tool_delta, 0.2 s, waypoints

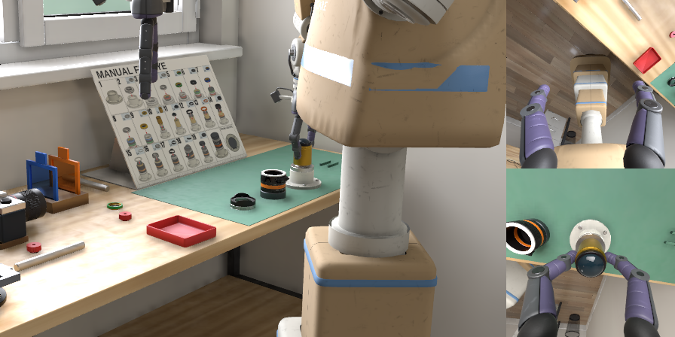R 133 462 1862, 0 100 1, 47 -1 88, 38, tips 0 -28 146, 0 27 146. L -150 195 1186, 0 100 0, -5 0 100, 126, tips 0 75 146, 0 -74 147. Base. Camera 546, 1 26 96, 100 -3 0

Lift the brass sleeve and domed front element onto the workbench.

R500500500500500501484t500528488i500459480 L500500500500500500500 B501500500
